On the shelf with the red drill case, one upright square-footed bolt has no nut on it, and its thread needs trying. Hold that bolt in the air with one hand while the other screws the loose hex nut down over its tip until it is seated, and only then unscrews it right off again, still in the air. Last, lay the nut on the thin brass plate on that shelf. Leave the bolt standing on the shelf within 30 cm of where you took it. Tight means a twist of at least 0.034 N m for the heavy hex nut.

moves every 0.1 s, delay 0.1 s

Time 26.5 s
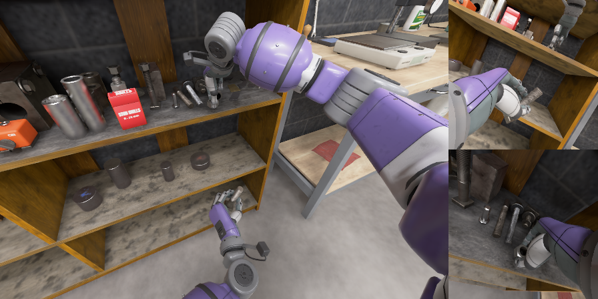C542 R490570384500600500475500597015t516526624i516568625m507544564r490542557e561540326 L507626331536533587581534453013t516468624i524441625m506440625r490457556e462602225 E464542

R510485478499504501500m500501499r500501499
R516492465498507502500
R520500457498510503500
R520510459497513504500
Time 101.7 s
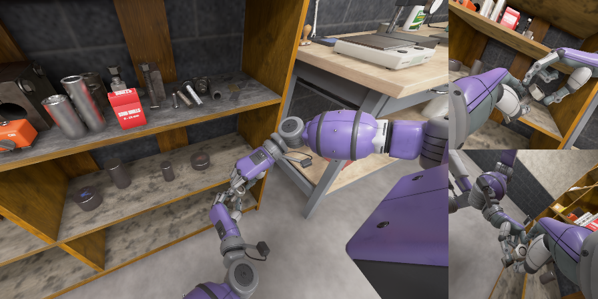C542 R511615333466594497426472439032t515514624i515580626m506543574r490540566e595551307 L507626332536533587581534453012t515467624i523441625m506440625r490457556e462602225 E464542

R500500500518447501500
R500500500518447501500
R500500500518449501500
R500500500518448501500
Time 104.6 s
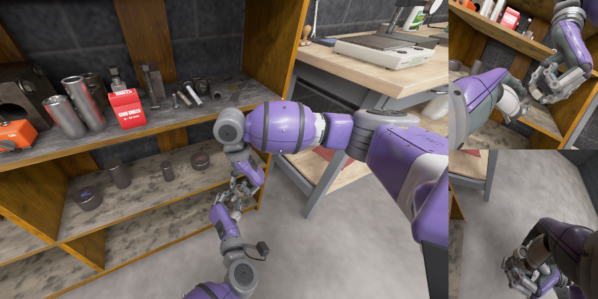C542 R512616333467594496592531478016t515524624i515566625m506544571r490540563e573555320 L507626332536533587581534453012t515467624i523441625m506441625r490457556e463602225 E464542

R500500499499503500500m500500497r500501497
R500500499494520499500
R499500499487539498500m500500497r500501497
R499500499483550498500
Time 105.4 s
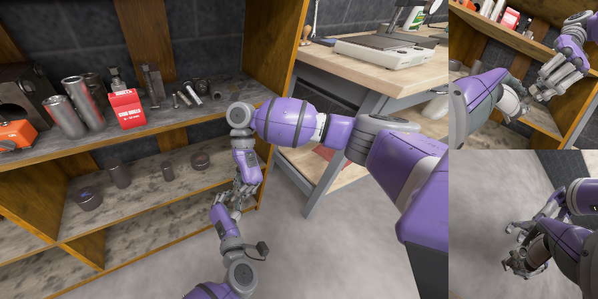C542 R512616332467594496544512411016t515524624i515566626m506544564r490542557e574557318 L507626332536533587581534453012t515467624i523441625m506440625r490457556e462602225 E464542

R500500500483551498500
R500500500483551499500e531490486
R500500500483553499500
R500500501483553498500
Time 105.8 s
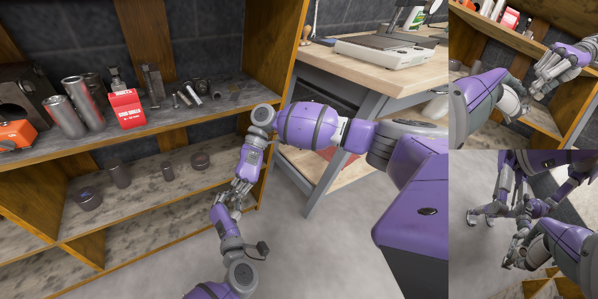C542 R511616332468595496472486405017t515524624i515566626m506545563r490543556e584556314 L507626332536533587581534453012t516467624i523441625m506441625r490457556e463602225 E464542

R500500501482552498500
R500501500483551499500
R500501500483552498500
R501501500483553498500
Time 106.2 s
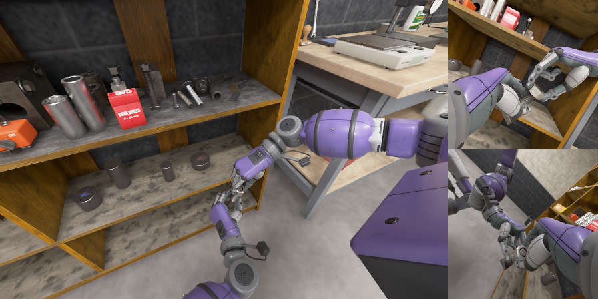C542 R511615333467594496417469455017t516524624i515566626m506545563r490543556e597548307 L507626332536533587581534453012t516468624i523440625m506441625r490457556e463602225 E464542

R501501500484549498500
R501501499490531499500
R501501498496513499500
hold
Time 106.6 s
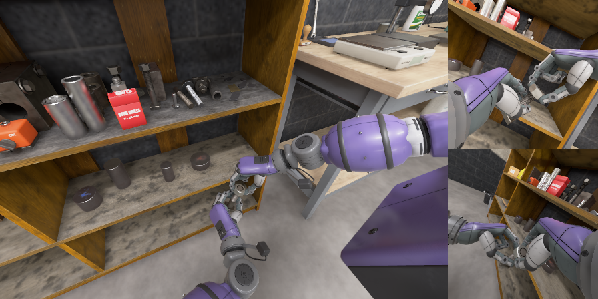C542 R511615333467594496407468520016t516524624i515566626m506545563r490543556e603538302 L507626332536533587581534453012t516468624i523440625m506441624r490457556e463602225 E464542

hold
Rt500510498i501490497
Rt500503499i500497499 Lt502475490
Rt500499500i500501500
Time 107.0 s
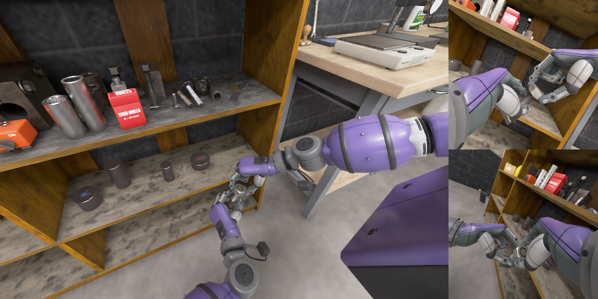C542 R511616333467594497408469522017t516524624i515566626m506545563r490543556e603537302 L507626332536533587581534453012t516468624i523441625m506441624r490457556e463602225 E464542

Rt500498500
Rt500498500i500501500
Rt500497500i500502500
Rt500495500i500506500m500500502r500499502
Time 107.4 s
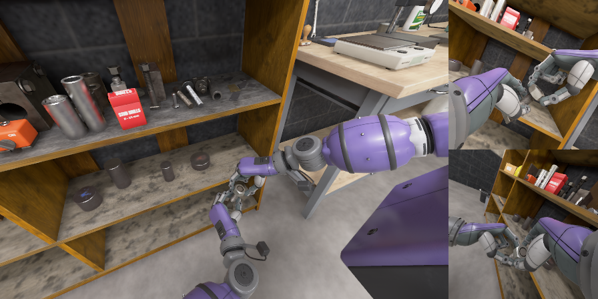C542 R511616333467594497408469522020t516522624i515569626m506545563r490543556e603537302 L507626332536533587581534453012t515467624i523441625m506441624r490457556e463602225 E464542

Rt499490500i500513499m500499506r500499505
Rt499493500i500510499m500500506r500497506
Rt499497500i500505499m500500506r500498506
Rm500500505r500499505
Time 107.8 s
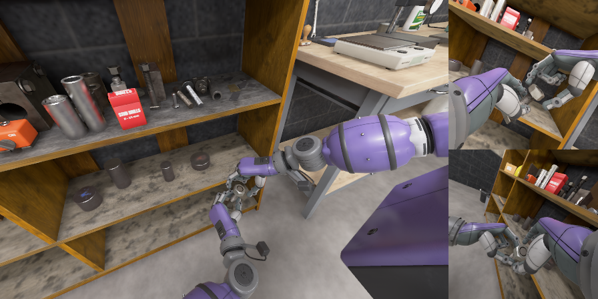C542 R511616333467595497408469522034t515513624i515580625m506544569r490541561e603537302 L507626332536533587581534453012t515467624i523441625m506441624r490457556e462602225 E464542

Ri500499500m500499505
Rr500500502
R499500500498499501500
R499500500498495501500
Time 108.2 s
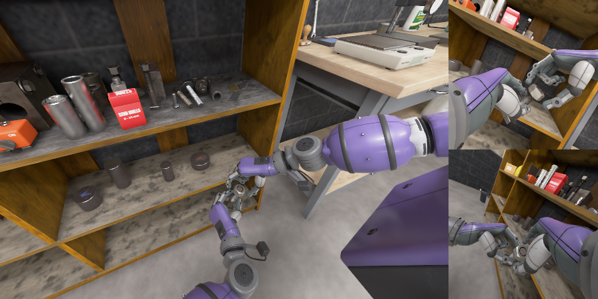C542 R511616333467594496408469522032t515514624i515579625m506543574r490540565e603537302 L507626332536533587581534453012t515467624i523441625m506441624r490457556e462602225 E464542

R500500500504479502500
R500500500513461503500
R500500500517451504500
R500500500519447504500e476529516
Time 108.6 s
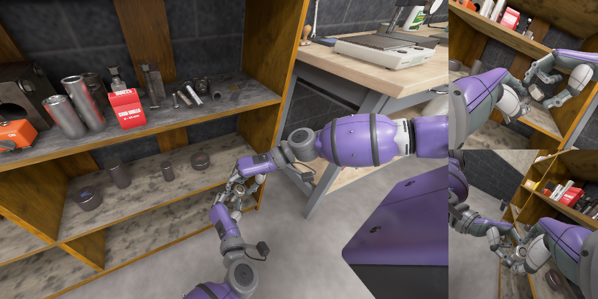C542 R511616333466594494408466484032t515514624i515579625m506543574r490540566e601542304 L507626332536533587581534453012t515467624i523441625m506441624r490457556e462602225 E464542

R501500500518448503500
R501500500519448503500
R501501500518448503500
R500500500518448503500
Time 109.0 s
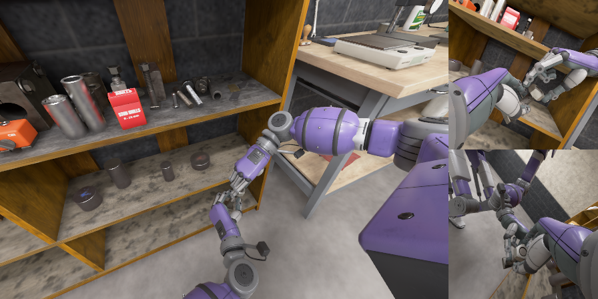C542 R511616332466594493447475419032t515514624i515579625m506543574r490540566e590553310 L507626331536533587581534453012t515467624i523441625m506441624r490457556e462602225 E464542

R499500500519447503500
R500500500520447503500
R500500500519447503500
R500500500519448503500
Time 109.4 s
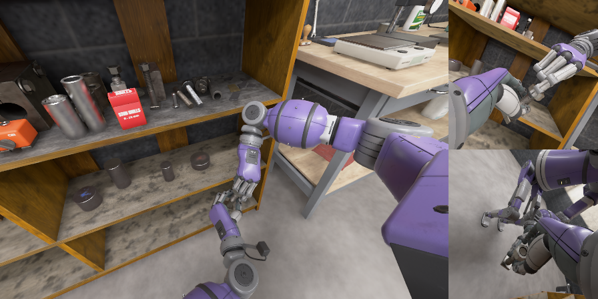C542 R511616332466594493517499402032t515514624i515579625m506543574r490540566e578558316 L507626332536533587581534453012t515467624i523441625m506441624r490457556e463602225 E464542

R499500500519448503500
R500500500519449503500
R500500500519447503500
R500500500517451503500e502492502
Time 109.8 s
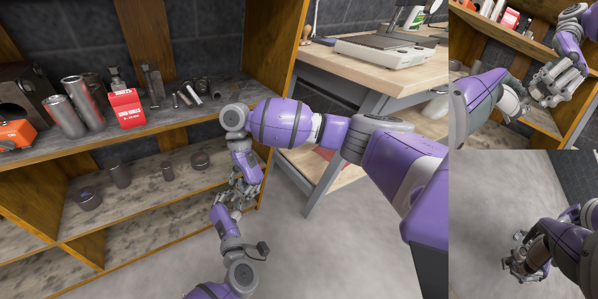C542 R511616333466594493578524442032t515514624i515579625m506543574r490540566e572558319 L507626332536533587581534453012t515467624i523441625m506441624r490457556e463602225 E464542

R500500500511469502500
hold
R500500500
Lt504475490
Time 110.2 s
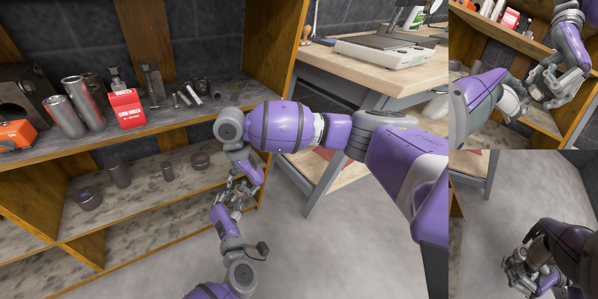C542 R511616333467594493593531478032t515514624i515579625m506543574r490540566e572555320 L507626332536533587581534453012t515467624i523441625m506441624r490457556e462602225 E464542

Rt500503500i500497500
Rt500505500i500495500
Rt500505500
Rt500504500i500495500
Rt500504500i500496500
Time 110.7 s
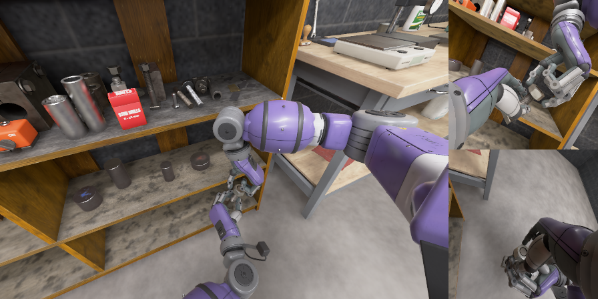C542 R511616333467594493592531478026t515518624i515575625m506543574r490540566e572555320 L507626332536533587581534453012t515467624i523441625m506441624r490457556e462602225 E464542

Rt500504500i500496500
Rt500504500i500496500
Rt500504500i500496500
Rt500504500i500496500
Rt500501500i500496500
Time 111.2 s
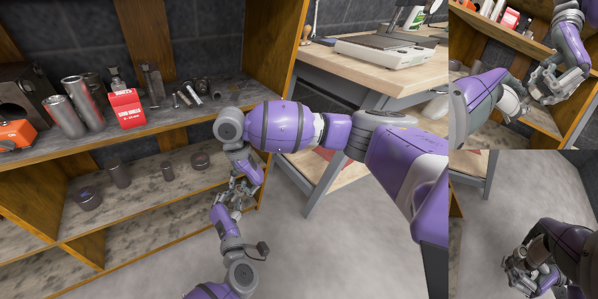C542 R511616333467594493592531478018t515523625i515569625m506543574r490540566e572555320 L507626332536533587581534453012t515467624i523441625m506441624r490457556e462602225 E464542

Rt500502499i500498499
Rt500507498i500494498m500500498r500500499
Rt501512497i501490497m500500497r500500497
Rm500500497
Rm500500497r500500497
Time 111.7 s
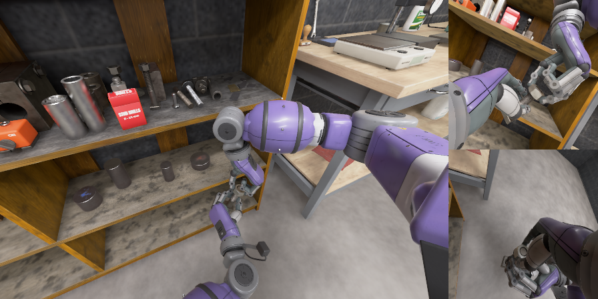C542 R511616333467594493592531478016t515525624i515568625m506543573r490540564e572555320 L507626332536533587581534453012t515467624i523441625m506441624r490457556e462602225 E464542

Rm500500497r500500497
Rm500500497
Rm500500497r500501497
R501500500499503500500
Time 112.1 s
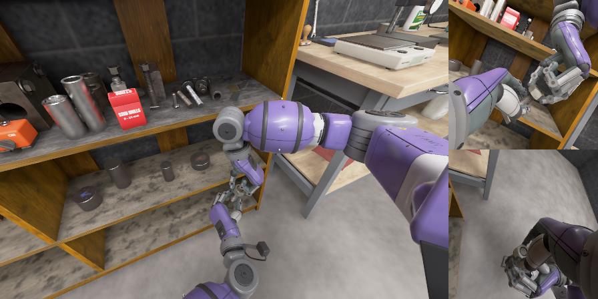C542 R511616333467594493592531478015t515525624i515568625m506543569r490540561e572555320 L507626332536533587581534453012t515467624i523441625m506441624r490457556e463602225 E464542

R501500499493520499500m500500497r500501497
R500500499486539497500
R500500499482550496500m500500497r500501498
R500500500481552496500
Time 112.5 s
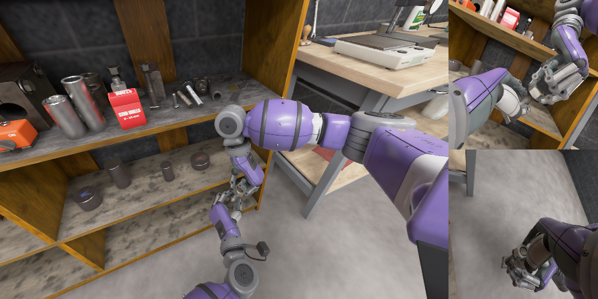C542 R511616332467594493583526451015t515525624i515568625m507543565r490541557e572557320 L507626332536533587581535453012t515468624i523441625m506441624r490457556e463602225 E464542

R500500499482552496500
R499500499482552496500t500511498m500501499r500501499
R500499500482552497500
R500499500481552497500
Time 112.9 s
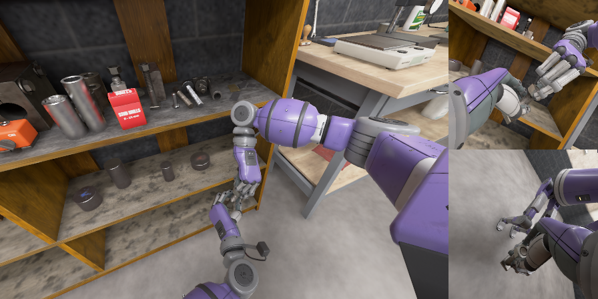C542 R511616332467594493528503404016t515525624i515568625m507544563r490542556e575559318 L507626331536533587581534453012t515467624i523441625m506441624r490457556e462602225 E464542

R500500500482551497500
R499500500482551497500e533487484
R499500500482553497500
R500499500482553496500
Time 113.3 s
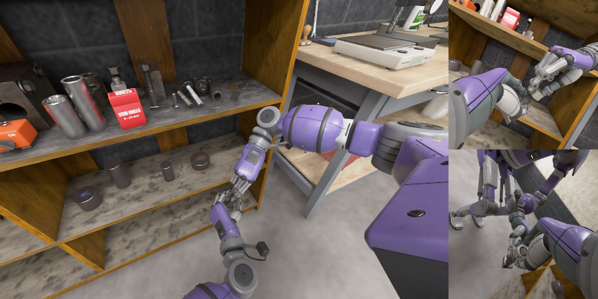C542 R511616332467594493456478413016t515525624i515568625m507544563r490543556e586556312 L507626332536533587581534453012t515467624i523441625m506441624r490457556e462602225 E464542

R500500500482552496500
R499500500482552497500
R499500500482553497500
R500500500484548497500
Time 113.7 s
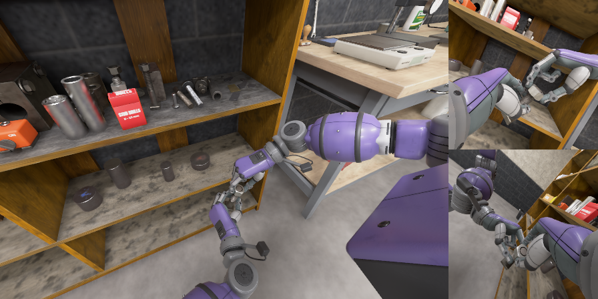C542 R511616333467594493410466474016t515525624i515568625m507544563r490543556e599546305 L507626332536533587581534453012t516467624i523440625m506441624r490457556e463602225 E464542

R501500500489531498500
R500500500496512500500
hold
hold
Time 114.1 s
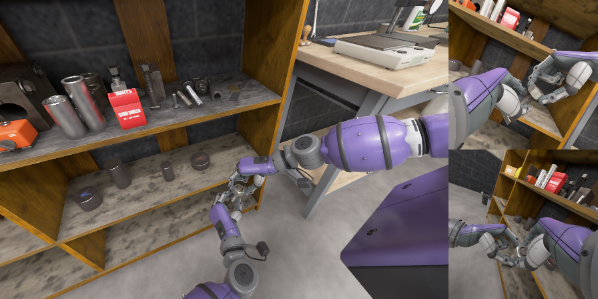C542 R511616333466594493408469522016t515525624i515568625m507544563r490543556e603539303 L507626332536533587581534453012t516467624i523440625m506441624r490457556e463602225 E464542

Rt501508499i501492499
Rt500503500i500497500
Rt500499500i500501500
Li498512496m500509496
Rt500498500i500502500
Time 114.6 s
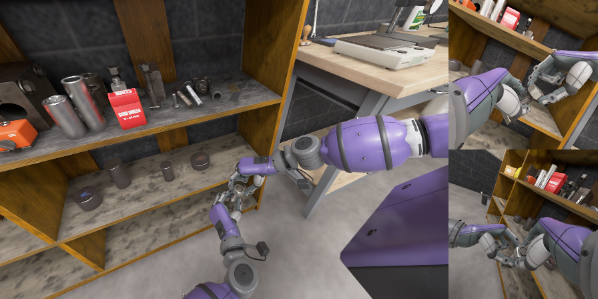C542 R511616333466594493408468522018t515523625i515569625m507544563r490543556e603539303 L507626332536533587581534453012t516467624i523440625m506441624r490457556e463602225 E464542

Rt500498500i500503500
Rt500494500i500506500m500500502r500499502
Rt500492500i500508500m500499506r500499505
Rm500498507r500497506
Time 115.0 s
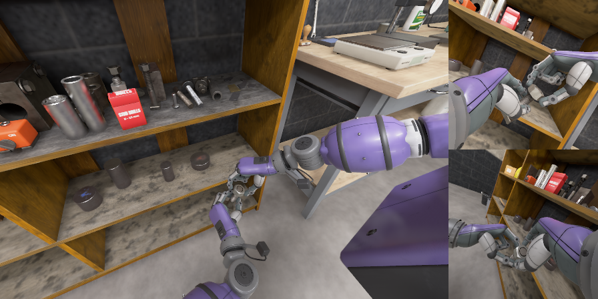C542 R511616333466594493408468522024t515520625i515573625m507544564r490542557e603539303 L507626332536533587581534453012t515467624i523441625m507441625r490457556e463602225 E464542

Ri500504500m500499507r500498506
Rm500500505r500499505
Rm500501504r500500504
hold
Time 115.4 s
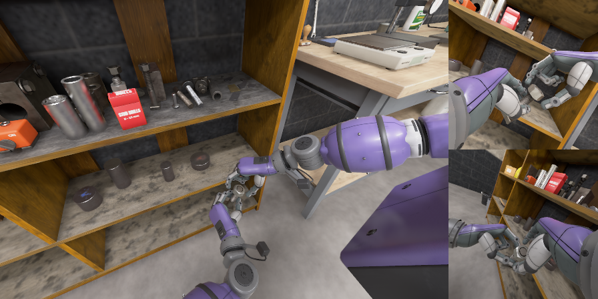C542 R511616333466594493408468522031t515514625i515579625m507543572r490540564e603539303 L507626332536533587581534453012t515467624i523441625m507441625r490457556e463602225 E464542

hold
R501500500501497500500
R501500500507480501500
R500500500514461503500
R500500500518451504500
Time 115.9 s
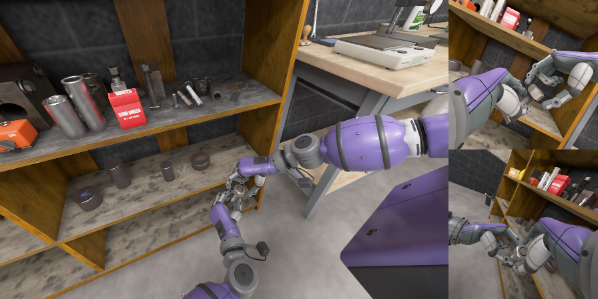C542 R511616333467594493406467510032t515514625i515579625m507544574r490540566e602540303 L507626332536533587581534453012t515467624i523441625m507441625r490457556e463602225 E464542

R500500500519448504500
R501500499518448503500e471527518
R500500500518448503500
R500500500518448503500
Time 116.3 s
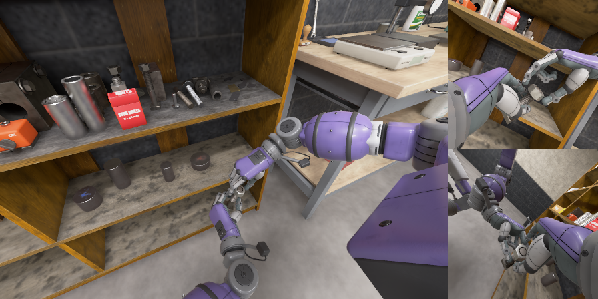C542 R511616332466594493427469439032t515514625i515579625m507544574r490540566e594552308 L507626332536533587581534453012t515467624i523441625m507441625r490457556e462602225 E464542

R500500500519447503500
R500500500519448503500
R500500500519449503500
R500500500519448503500
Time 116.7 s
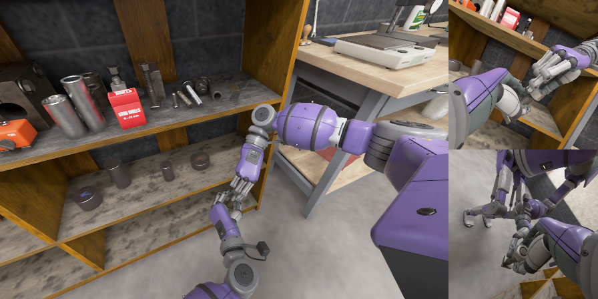C542 R511616332466594493490489401032t515514625i515579625m507544574r490540566e580558315 L507626331536533587581534453012t515467624i523441625m507441625r490457556e462602225 E464542

R500500500519449503500
R500500500519449503500
R500500500519448503500e491493506
R500500500518449503500
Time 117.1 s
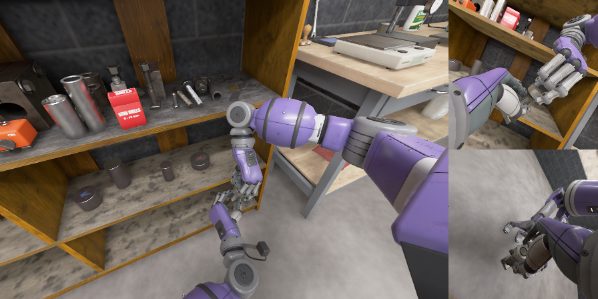C542 R511616332466594493560516421032t515514625i515579625m507544574r490540566e572558319 L507626331536533587581534453012t515467624i523441625m507441625r490457556e462602225 E464542

R499500500517451503500
R500500500511469502500
R500499500
R500500500501499500500
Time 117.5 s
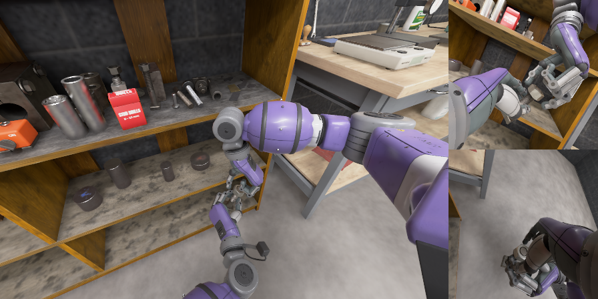C542 R511616333467594493592531477032t515514625i515579625m507544574r490540566e572556320 L507626332536533587581534453012t515467624i523441625m507441625r490457556e463602225 E464542

hold
hold
Rt500503500i500497501
Rt500505500i500495501
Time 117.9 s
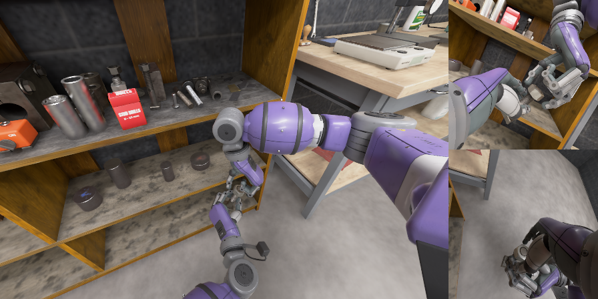C542 R511616333467594493592531478032t515514625i515579625m507544574r490540566e572556319 L507626332536533587581534453012t515467624i523441625m507441625r490457556e463602225 E464542

R501500500t500505500i500495500
Rt500505500i500493500
Rt500505500i500493500
Rt500504500i500494500
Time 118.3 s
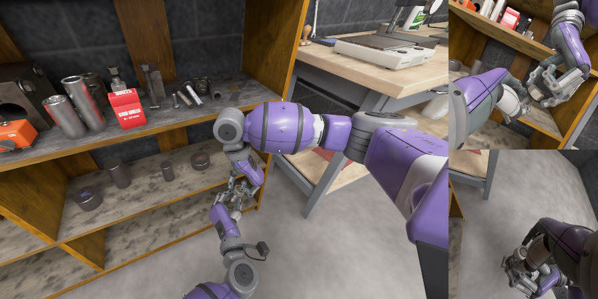C542 R511616333467594493592531478023t515520625i515572626m507544574r490540566e572556319 L507626332536533587581534453012t515467624i523441625m507441625r490457556e463602225 E464542

Rt500505500i500493500
Rt500505500i500493500
Rt500502499i500497499
Rt500506499i501493498m500500499r500500499
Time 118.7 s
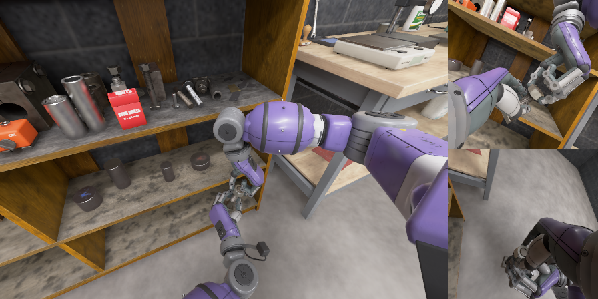C542 R511616333467594493592531478017t515523625i515567626m507544574r490540566e572556319 L507626332536533587581534453012t515467624i523441625m507441625r490457556e463602225 E464542

Rt501511497i502489496m500500497r500500497
Rt501513497i502488497
Rt501514497i502488497m500500497r500500497
Rt501513497m500500497r500500497
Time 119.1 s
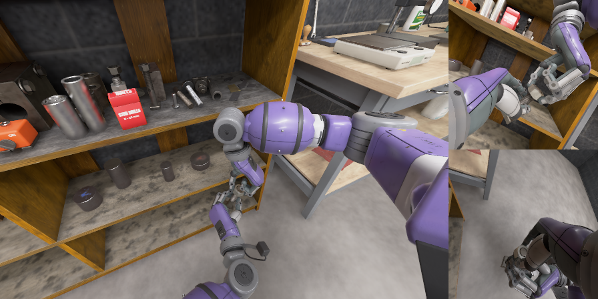C542 R511616333467594493592531478016t515524624i515566625m507544571r490540563e572556319 L507626332536533587581534453012t515467624i523440625m507441625r490457556e463602225 E464542

Ri502487497m500500497
Rm500500497r500501497
R500499500499503500500
R500499499493520499500m500500497r500501497
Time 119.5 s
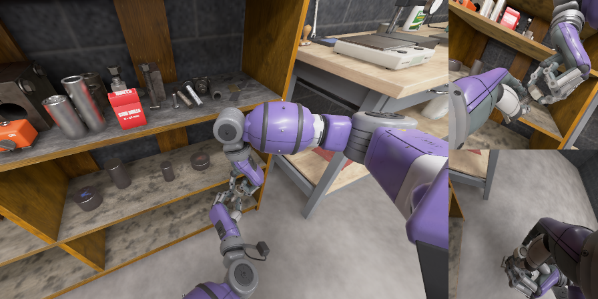C542 R511616333467594493592531478016t515524624i515566626m507544568r490541559e572556319 L507626332536533587581534453012t515467624i523441625m507441625r490457556e463602225 E464542

R500500499486539497500
R500500499482549496500m500500497r500501498
R500500499482550497500
R499500500482552497500
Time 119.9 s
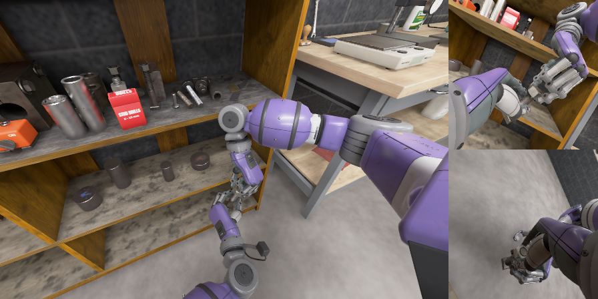C542 R511616332467594493567518428016t515524624i515566626m507544565r490542557e571558319 L507626332536533587581534453012t515467624i523441625m507440625r490457556e463602225 E464542

R500500500482551496500m500501498r500501499
R500500500482551496500
R500499500482551497500e526495489
R500499500482551497500
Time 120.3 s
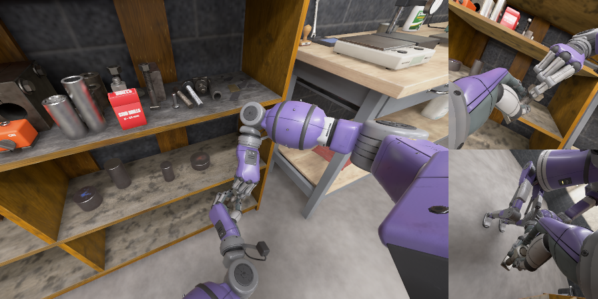C542 R511616332467594493501493400016t515524624i515566626m507545563r490543556e577559316 L507626332536533587581534453012t515467624i523440625m507440625r490457556e463602225 E464542

R500500500482552497500
R500500500482552497500
R500500500483549497500
R500500500487539497500
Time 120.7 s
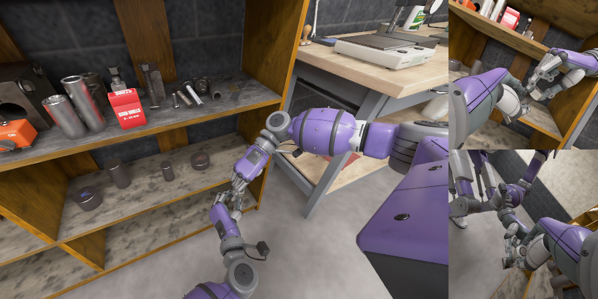C542 R511616332467594493442473423016t515524624i515566626m507545562r490543556e589555310 L507626332536533587581534453012t516467624i523440625m507440625r490457556e462602225 E464542

R500500500491526498500
R500500500494519499500
R500500500494518499500
R500500499494518499500
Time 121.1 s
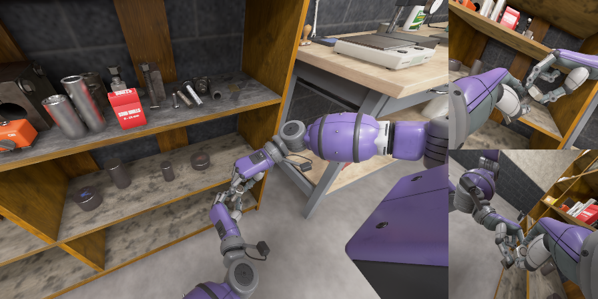C542 R511616333466594493413466464016t515524624i516566626m507545562r490543556e597549306 L507626332536533587581534453012t516467624i523440625m507440625r490457556e463602225 E464542

R500500499494517499500t503512497i501487496
R501500500497511499500
R501500500499504499500
Lt502477490m499511494
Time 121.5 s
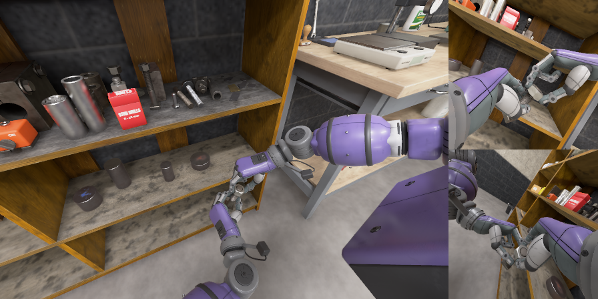C542 R510616333466594493408465484017t513524624i515566626m507545562r490543556e600545304 L508626332537533587581534453012t515466623i523440626m507440625r490457556e462602225 E464542

Rt505513498
R500500500502496500500
R500500500507480501500
R501500500514462503500
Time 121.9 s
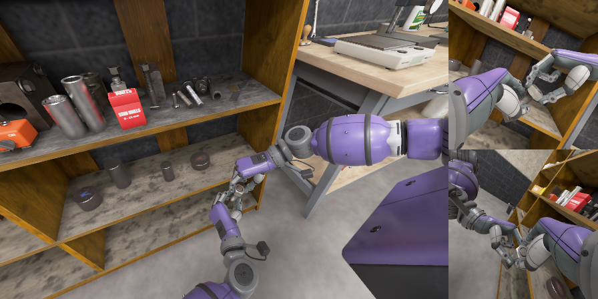C542 R511616332466594493408466479017t514524625i515566625m507545562r490543556e600545304 L508626332537533587581534453011t515466623i523440626m507439625r490457556e463602225 E464542

R501500500517452503500
R501500499518449503500e468522519
R501500499518449503500
R501499500518449503500t499512497
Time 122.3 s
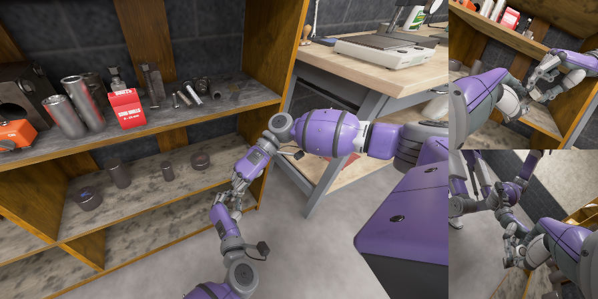C542 R511616332466594493445474421017t518524625i515566625m507545562r490543556e591555310 L507626332536533587581534453012t515467623i523441625m507440624r490457556e463602225 E464542

R501499500518449503500
R500499500518450503500
R500500500518450503500
R501500500518449503500
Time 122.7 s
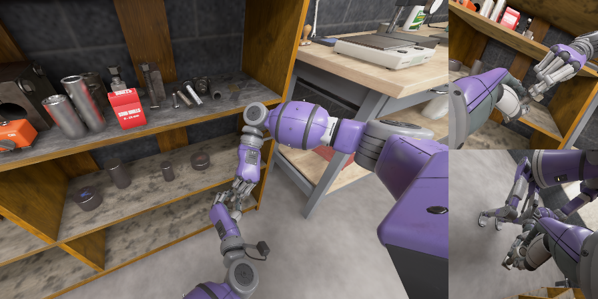C542 R511616332466594493503494400017t517524625i515566625m507545562r490543556e578559316 L507626332536533587581534453012t515467623i523441625m507440624r490457556e463602225 E464542

R501499500518450503500 Lt504476491m499511496
R500499500518450503500
R500500500518450503500
R500500501518450503500
